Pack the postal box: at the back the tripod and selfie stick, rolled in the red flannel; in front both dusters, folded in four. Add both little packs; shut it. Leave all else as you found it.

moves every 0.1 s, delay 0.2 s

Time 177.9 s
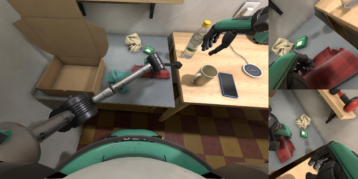C563 R575572329500600500454500589014t515532624i521561626m504561626r487561622l473564610e630528236 L530627344500600500490500400070t515496624i521411625m504411625r487410622l473409609e454587274 E500555

L500506500
L500505500
L499505499
L499504499
L500504500
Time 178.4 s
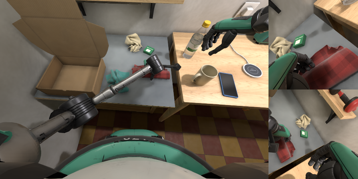C563 R575572329500600500454500589014t515532624i521561626m504561626r487561622l473564610e630528236 L530630344500600500490500400070t515496624i521411625m504411625r487410622l473409609e455587273 E500555

hold
L500501500
hold
hold
Lt500498500i500501500m500501500r500501500l500501500
Lt500495500i500505500m500505500r500505500l500505501
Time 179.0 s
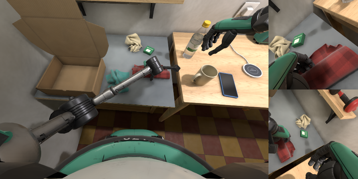C563 R575572329500600500454500589014t515532624i521561626m504561626r487561622l473564610e630528236 L530632344500600500490500400070t515496624i521411625m504411625r487410622l473409609e455587273 E500555

Lt500495500l500506501
Lt500495500i500505500m500505500r500505500l500506500
Lt500495500i500505500m500505500r500505500l500504500
Li500505500m500505500r500505500l500504500
Lt500496500i500505500m500505500r500505500l500505500
Lt500496500i500505500m500505500r500505500
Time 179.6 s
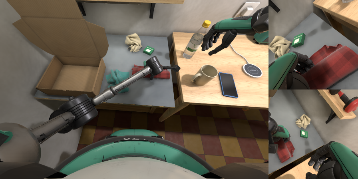C563 R575572329500600500454500589014t515532624i521561626m504561626r487561622l473564610e630528236 L530632344500600500490500400057t515489624i521417625m504417626r487417622l473417609e455587273 E500555

Li500505500m500506500r500505500l500504500
Li500505500r500505500l500504500
Lt499500500i500505500m500506500r500506500l500504500
Li500505500m500506499l500504500
Li500506500m500507499r500506499l500504500
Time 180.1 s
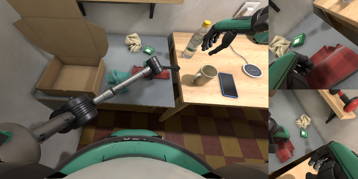C563 R575572329500600500454500589014t515532624i521561626m504561626r487561622l473564610e630528236 L530632344500600500490500400053t516489625i521421626m504421626r487422622l473424609e455587273 E500555

Lt500498500i500506500m500507499r500506499l500504500
Lt500499500i500506500r500506499l500505500
Li500507500m501506500r500506500l500505500
Lt499498500i500508499m501506499r501505500l500505500
Li500508499m500506499r501506500l500505500
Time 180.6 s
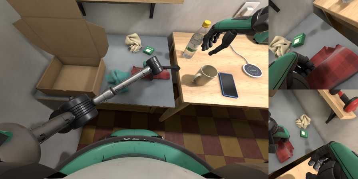C563 R575572329500600500454500589014t515532624i521561626m504561626r487561622l473564610e630528236 L530632344500600500490500400053t516494624i521426626m503427626r487428622l473430609e455587273 E500555

Lt499497500i500509499m500507499r500506499l500505500
Lt499497500i500503499r500507499l500505500
Lm500506499r500507499l500505500
Lm500507499l500506500
Lt499495500m500502499r500502499l500499500
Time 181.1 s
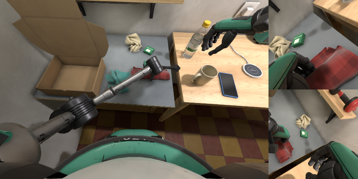C563 R575572329500600500454500589014t515532624i521561626m504561626r487561622l473564610e630528236 L530632344500600500490500400053t516498624i521430626m504431626r487432622l472438609e455587273 E500555

Lt499486500i500506499m501504498r501503499l500495500
Lt499478499i500509498m501506497r501504499
Lt500474499i500512498m501507498r501504499
Lm500508498
L500500500i499512497
